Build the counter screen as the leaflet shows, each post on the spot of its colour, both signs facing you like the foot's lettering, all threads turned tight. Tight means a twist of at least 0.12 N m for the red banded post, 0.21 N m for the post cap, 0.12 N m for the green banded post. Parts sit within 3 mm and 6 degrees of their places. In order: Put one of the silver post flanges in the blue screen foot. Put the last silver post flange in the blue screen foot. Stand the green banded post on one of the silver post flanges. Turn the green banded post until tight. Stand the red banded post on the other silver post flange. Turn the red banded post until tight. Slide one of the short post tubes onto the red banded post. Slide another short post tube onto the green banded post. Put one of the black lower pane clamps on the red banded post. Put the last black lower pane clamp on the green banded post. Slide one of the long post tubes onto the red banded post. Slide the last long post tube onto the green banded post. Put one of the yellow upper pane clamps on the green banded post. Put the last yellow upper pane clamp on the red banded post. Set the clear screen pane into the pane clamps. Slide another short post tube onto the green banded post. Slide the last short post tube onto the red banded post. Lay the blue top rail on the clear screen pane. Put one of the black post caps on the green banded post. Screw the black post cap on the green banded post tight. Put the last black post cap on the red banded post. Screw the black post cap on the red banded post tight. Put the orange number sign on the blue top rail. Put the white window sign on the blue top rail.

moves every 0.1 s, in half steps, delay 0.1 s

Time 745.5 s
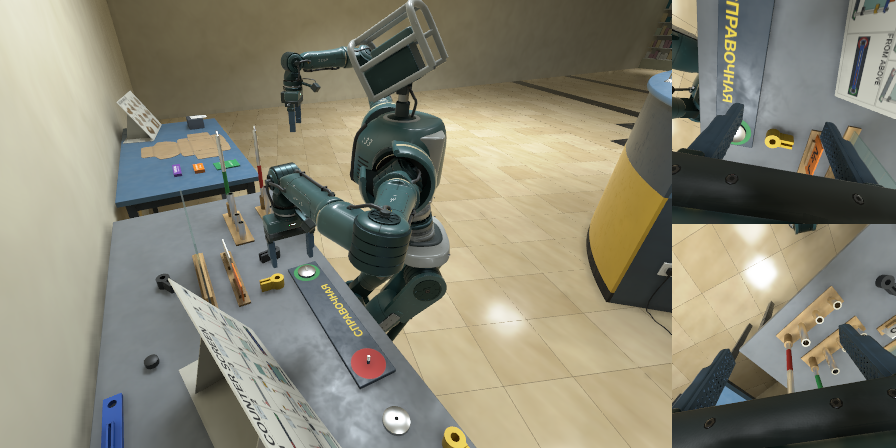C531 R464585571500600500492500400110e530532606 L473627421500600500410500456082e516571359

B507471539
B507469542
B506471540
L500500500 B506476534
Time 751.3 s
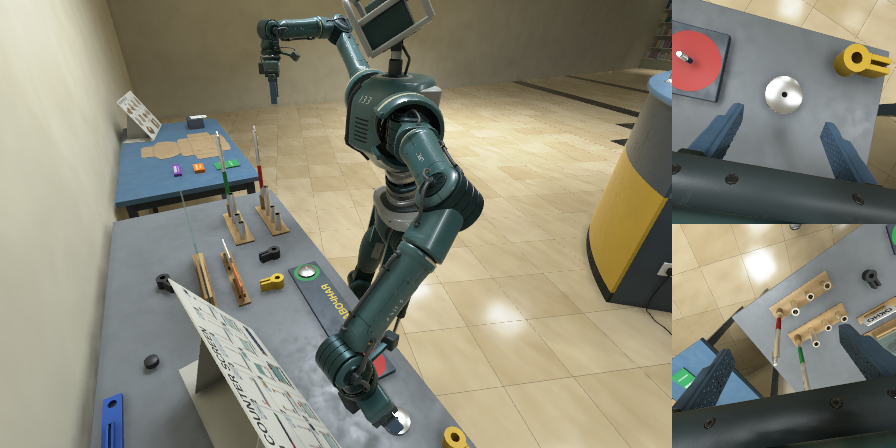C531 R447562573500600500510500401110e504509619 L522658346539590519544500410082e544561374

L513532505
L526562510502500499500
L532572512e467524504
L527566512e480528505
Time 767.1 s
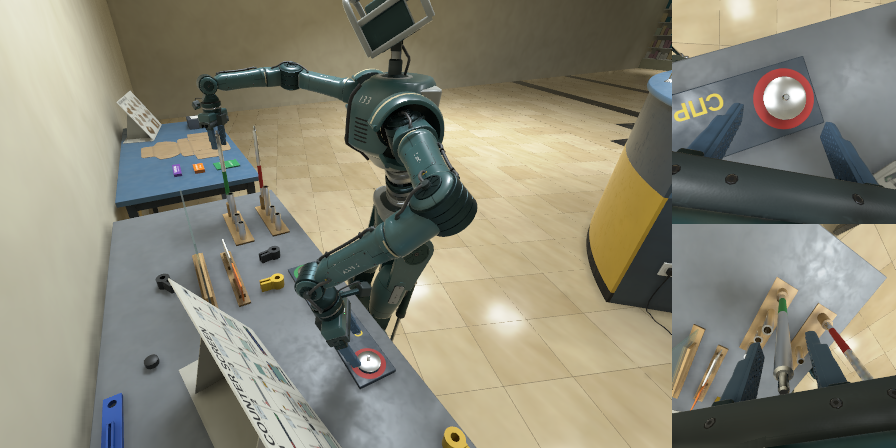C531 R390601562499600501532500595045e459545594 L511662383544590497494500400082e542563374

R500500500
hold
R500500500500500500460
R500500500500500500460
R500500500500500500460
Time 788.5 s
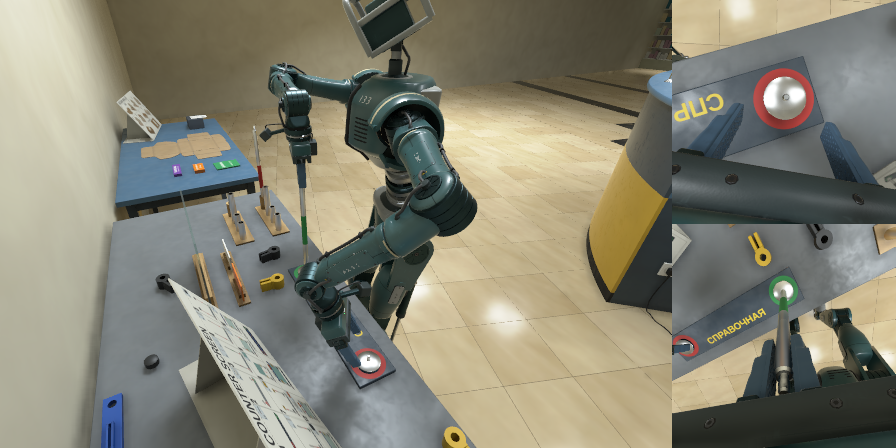C531 R478598467500600500479500598016e458541541 L511662383544590497494500400082e542563374

R499500498501584502500
R498500496501604502500e507478497
R498500496503608501500
R497500497503608501500
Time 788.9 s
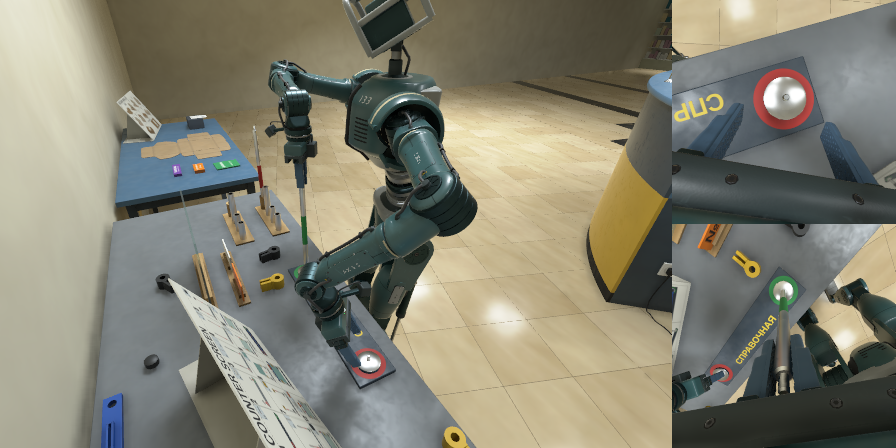C531 R478598467500600499529501596015e459538541 L511662383544590497494500400082e542563374

R497498497503608501500e509474496
R497498497503608501500
R497498497504608500500
R497498499504608500500e513474494
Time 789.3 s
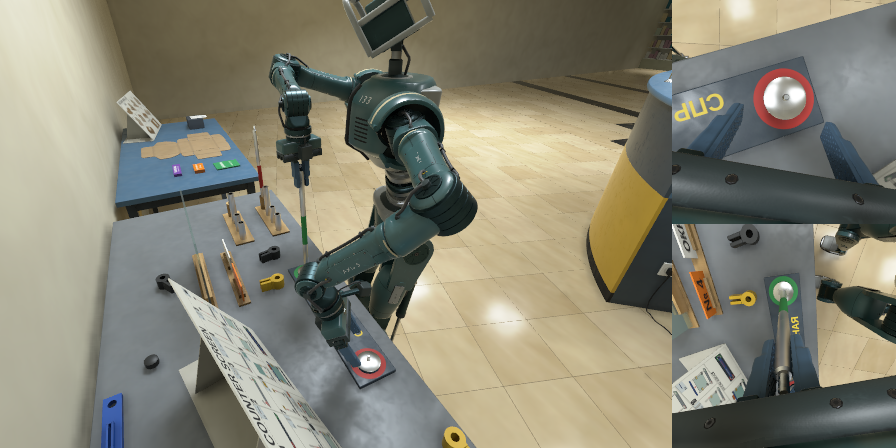C531 R477598467500600499589501546015e461533541 L511662383543590497494500400082e542563374

R497498499502608499500
R497498499502608499500e514470496
R497498499502608499500
R497498499502608499500
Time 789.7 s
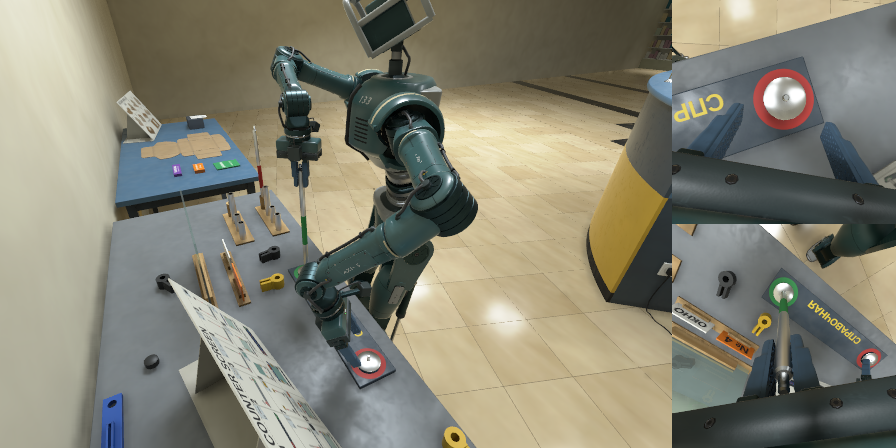C531 R477598467499600499595500469015e463528540 L511662383543590497494500400082e542563374

R498496501502608499500e518470496
R498496501502608499500
R498496501502608499500
R498496501502608499500e522466495
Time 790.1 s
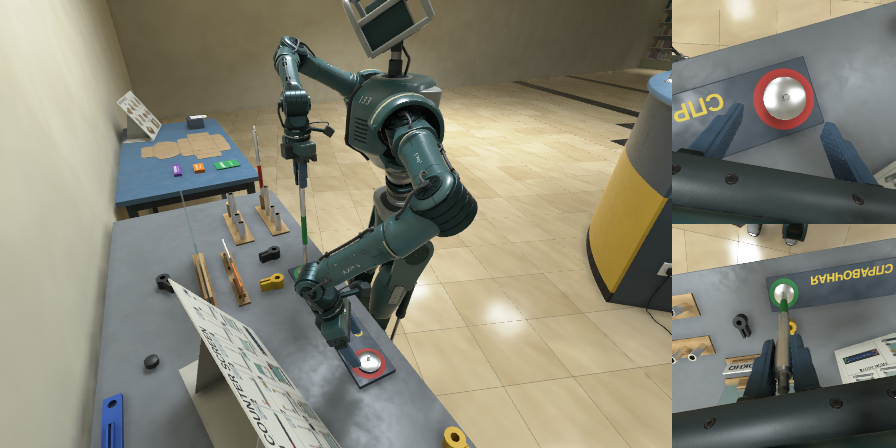C531 R477598467500600500544500410015e466522539 L511662383544590497494500400082e543563374

R500496500502608499500
R500496500503608501500
R503496501503608501500e532464488
R503494501503608501500
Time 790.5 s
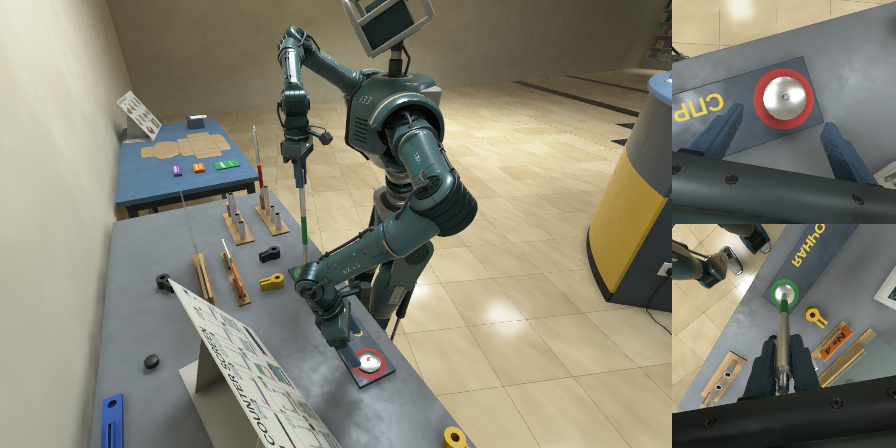C531 R477598467500600500467500406015e471516538 L511662383544590497494500400082e542563374

R504494500503602501500
R503494501502564499500e524480489
R502494499502524499514
hold
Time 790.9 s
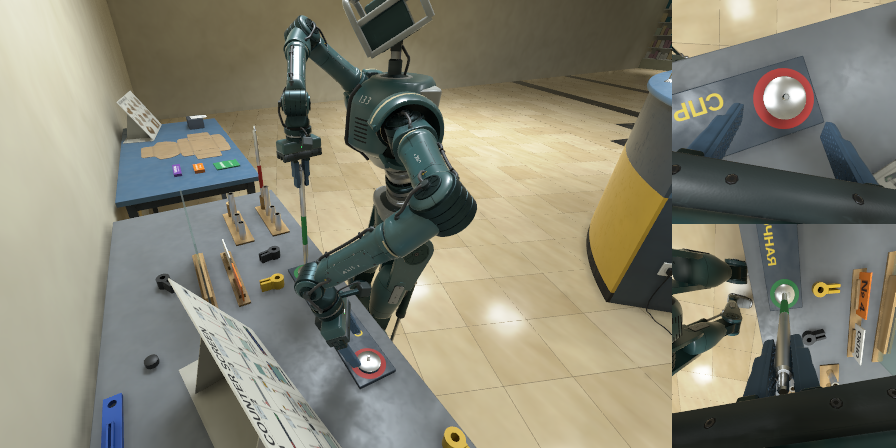C531 R477599468500600499415499447015e477510536 L511662383544590497493500400082e542563374

hold
hold
R501502502502492499500
R500502500500456500500
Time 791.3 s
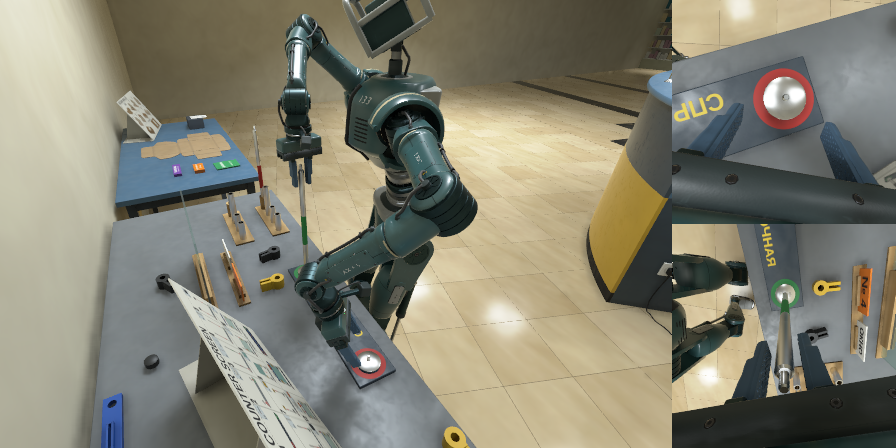C531 R477598467500600500414500448029e477509536 L511662383544590497494500400082e542563374

R498500501500416500500
R496500502500396500500e470530511
R496502500500392500500
R497502499498390501500e473532508
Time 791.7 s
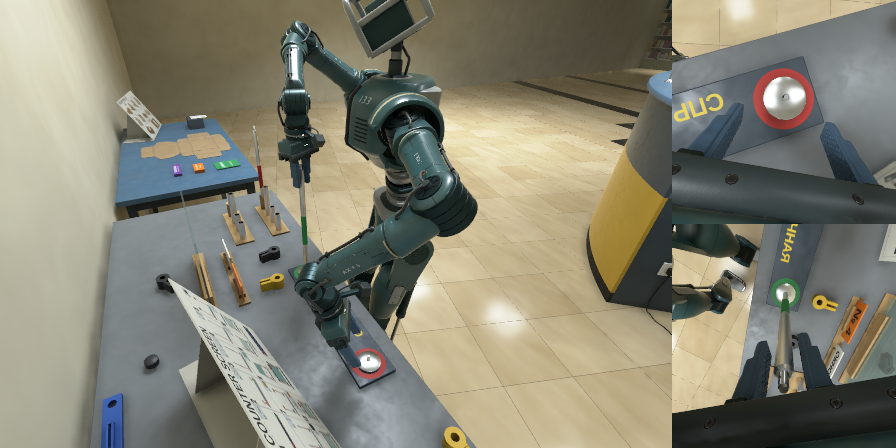C531 R477598468500600500451500413029e472514537 L511662383544590497494500400082e542563374

R499502498497392499500
R499500498499392498500e478530505
R499500498500392500500
R499500498500392500500
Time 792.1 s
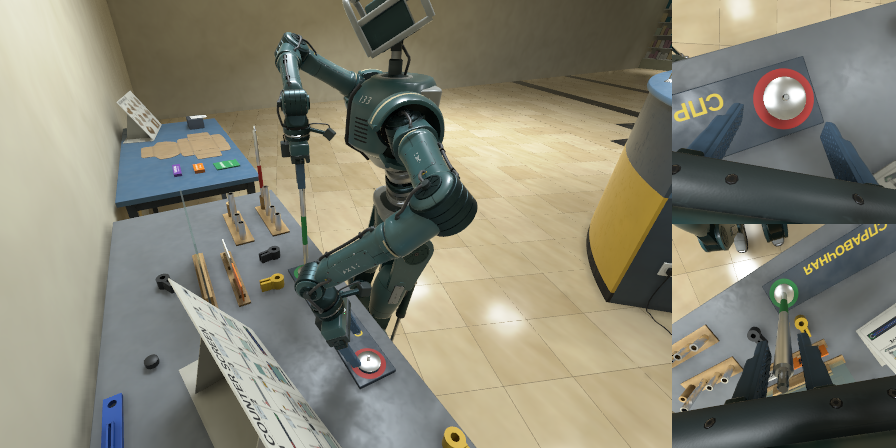C531 R477598467500600500528500404029e467521539 L511662383544590497494500400082e542563374

R500502500500392500500e485528505
R500502500498392501500
R502502499498392501500
R502500499499392498500e489524500
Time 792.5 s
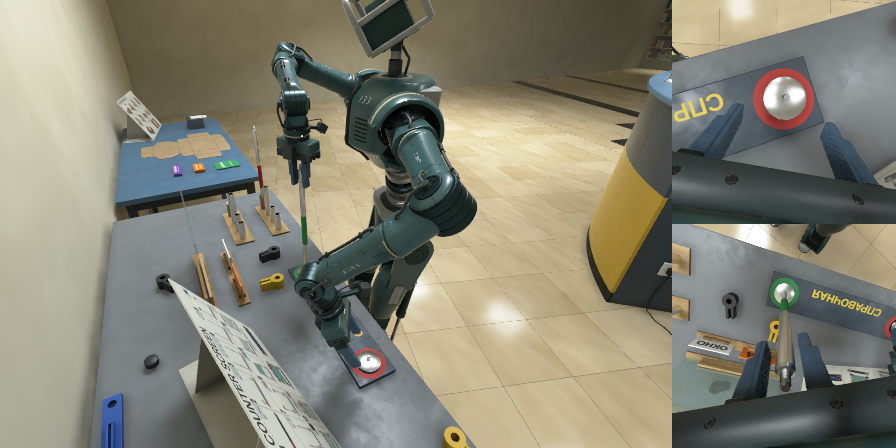C531 R477598467500600500589500454029e463527540 L511662383544590497494500400082e542563374

R501500497499392498500
R502500499500392500500
R502500499500392500500e493522499
R503502501500390500500
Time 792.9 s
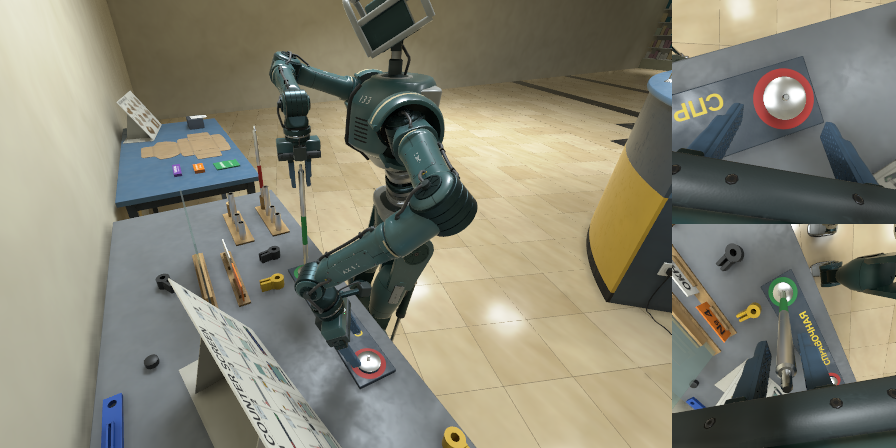C531 R477598466500600500595500531029e461533540 L511662383543590497494500400082e542563374

R503502501498390501500e494518501
R503500501497392499500
R501500502499392498500
R501502502500392500500e496518500
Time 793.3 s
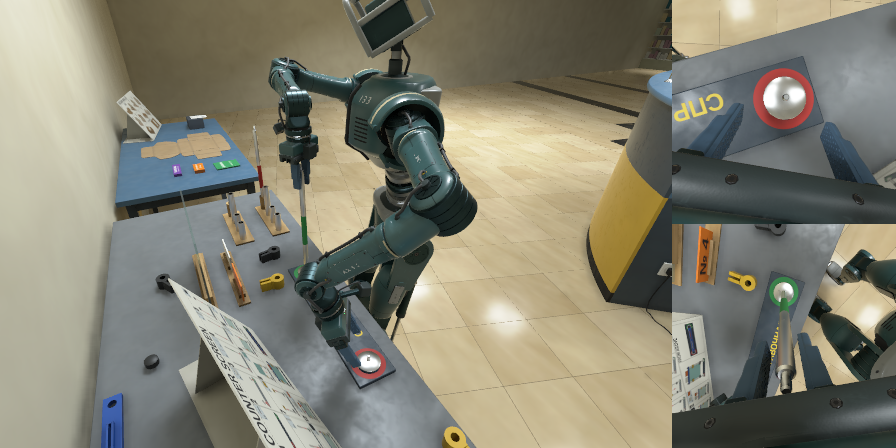C531 R478598466500600499544501590029e459537540 L511662383543590497494500400082e542563374

R501500502500400500500
R502500499500436500500
R500500500500476500500
hold
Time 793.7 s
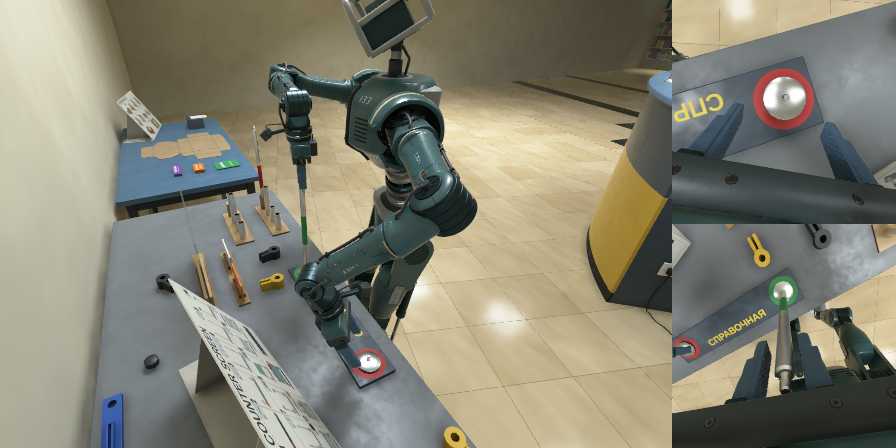C531 R478598467500600500479500598029e459541540 L511662383544590497494500400082e542563374

hold
R500500500500500500495
hold
R500500500500500500495
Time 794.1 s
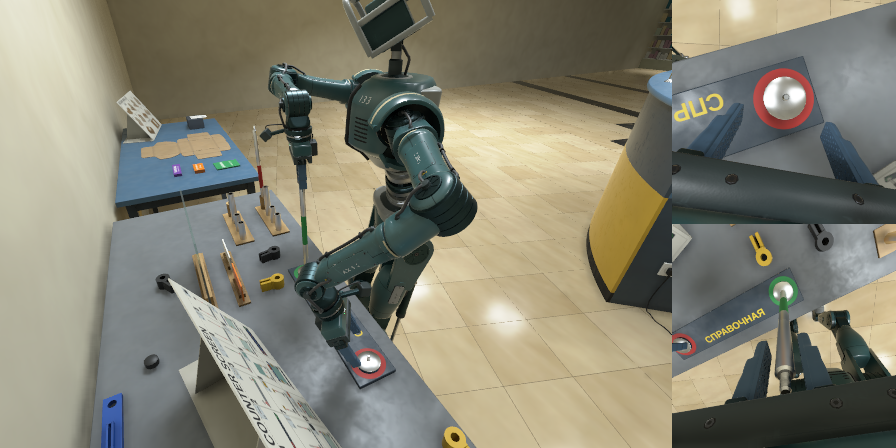C531 R478598467500600500477500597025e459541540 L511662383544590497494500400082e542563374

hold
R500500500500500500495
hold
R499500498500500500495
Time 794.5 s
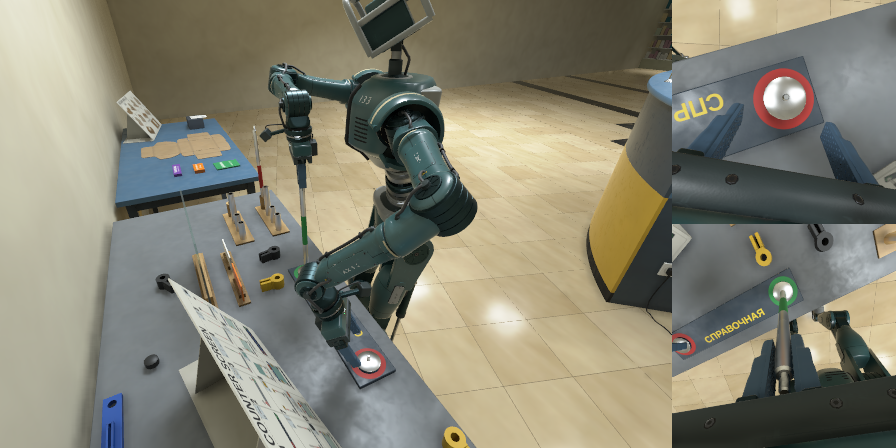C531 R478598467500600500477500597016e458541540 L511662383544590497494500400082e542563374

hold
R500500500500508500500
R499500498500544500500e504488498
R499500498500584500500
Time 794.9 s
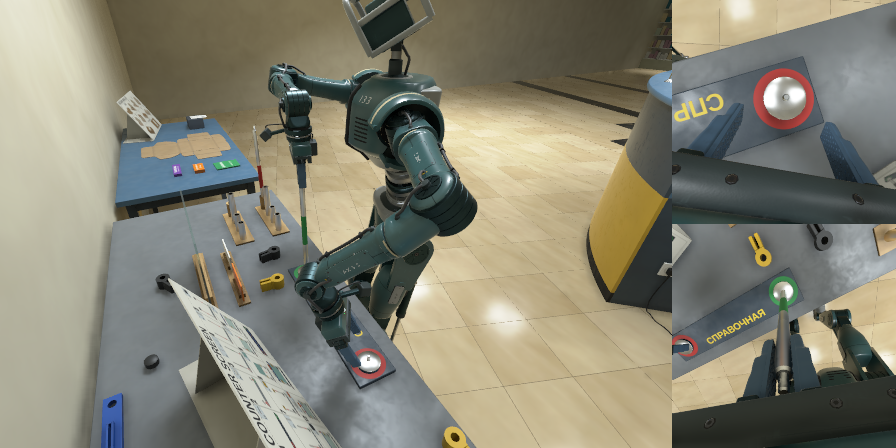C531 R478598467500600500482500598016e458541541 L511662383544590497494500400082e542563374

R498500496501604502500
R498500496503608501500e507478497
R498500496503608501500
R497500497503608501500
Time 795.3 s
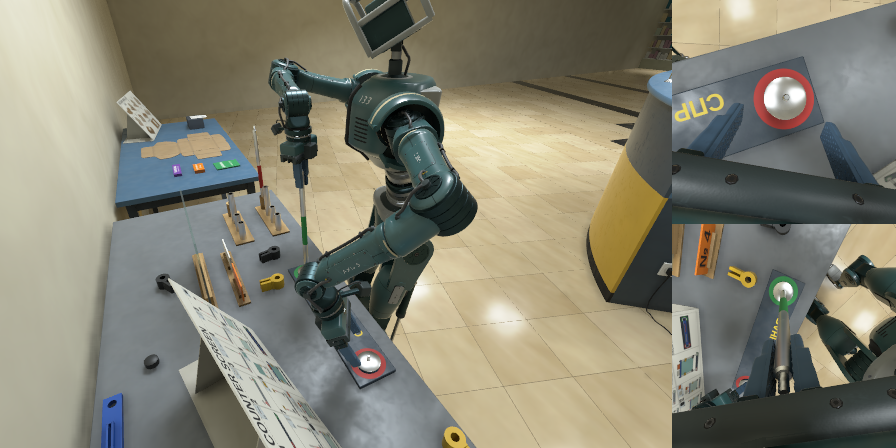C531 R478598467500600499554501584016e459538541 L511662383543590497494500400082e542563374

R497500497503608501500e509476496
R497500497503608501500
R497500499503608501500
R496498500502608499500e512474497
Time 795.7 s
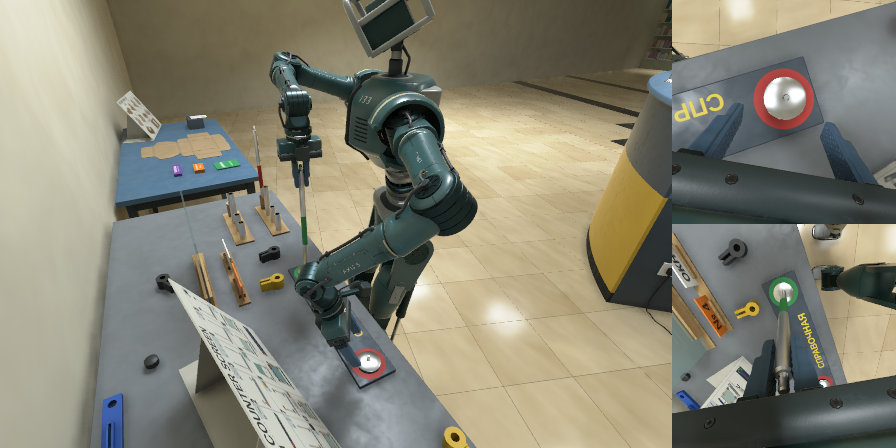C531 R477598467499600499598501520016e461533540 L511662383543590497494500400082e542563374

R496498500502608499500
R496498500502608499500
R497498499502608499500e515472493
R497498499502608499500
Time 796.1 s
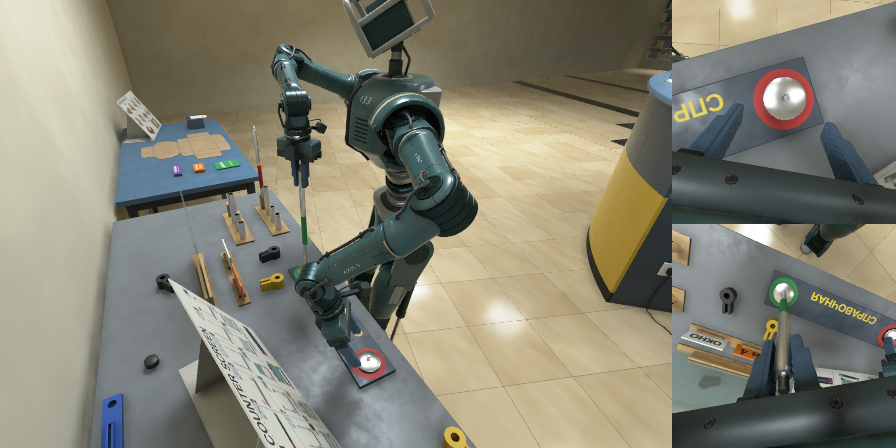C531 R477598467500600500583500444016e463528540 L511662383543590497494500400082e543563374

R498498501502608499500e518468496
R498498501502608499500
R498496501502608499500
R500496500502608499500e525466491
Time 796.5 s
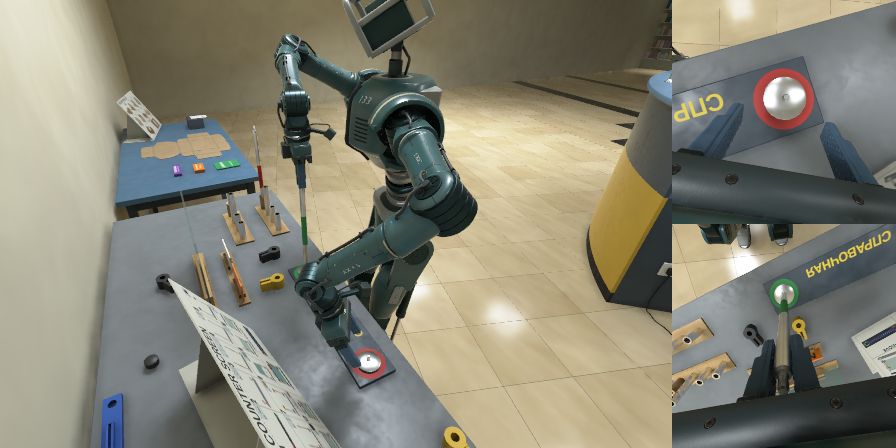C531 R477598467500600500518500402016e467522539 L511662383544590497494500400082e542563374

R500496500503608501500
R500496500503608501500
R502496499503608501500e532466488
R504496498503602501500
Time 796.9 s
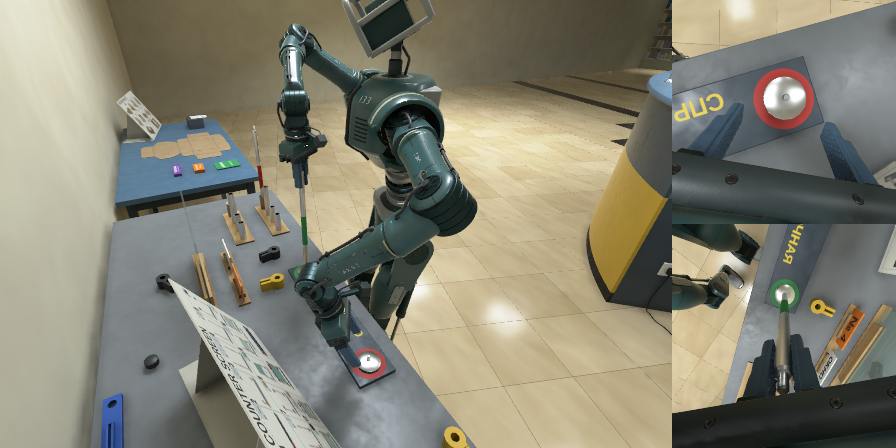C531 R477599467500600499442500418016e471515538 L511662383544590497494500400082e542563374

R504496498503564501500
R502496499502524499514
hold
hold
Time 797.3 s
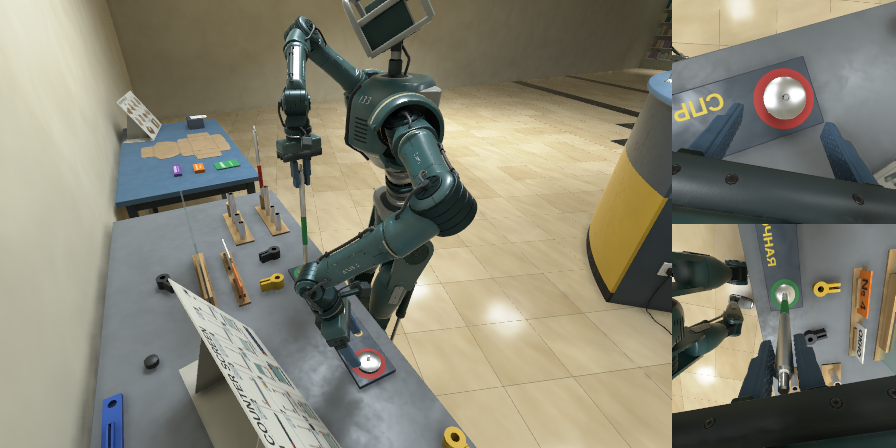C531 R477598467500600499415500447026e476511536 L511662383544590497494500400082e542563374

hold
R500500500500492500500
R500500500500456500500e488510503
R498500501500416500500
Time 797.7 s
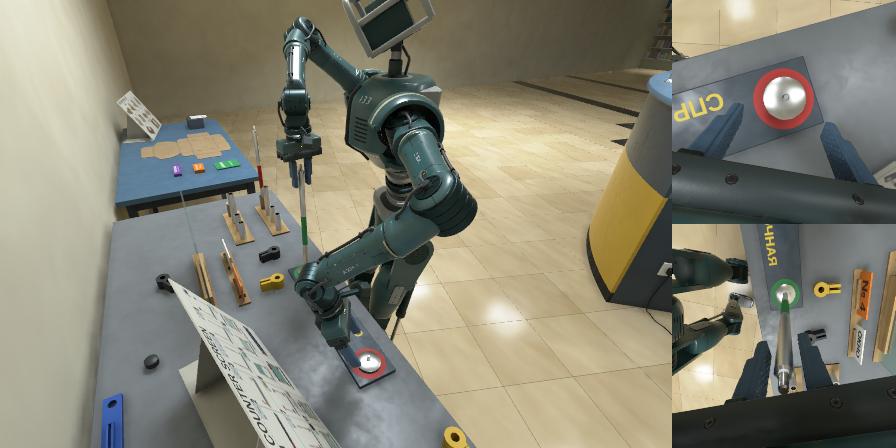C531 R477598467500600500419500442030e476511536 L511662383543590497494500400082e542563374

R496502502500396500500
R496502502500392500500e474532510
R497500499500392500500
R499500498500392500500
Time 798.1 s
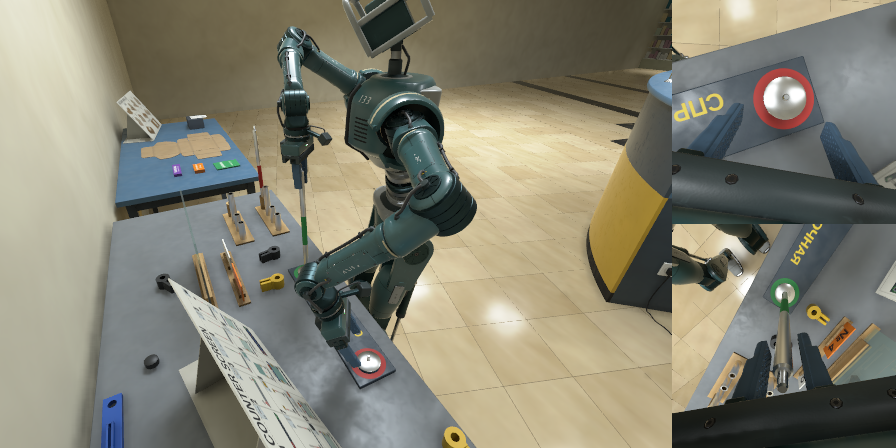C531 R477598467500600500481500402030e470517538 L511662383544590497493500400082e542563374

R499502498499392498500e479530507
R500502500499392498500
R499500498498394501500
R499500498498392501500e486526502
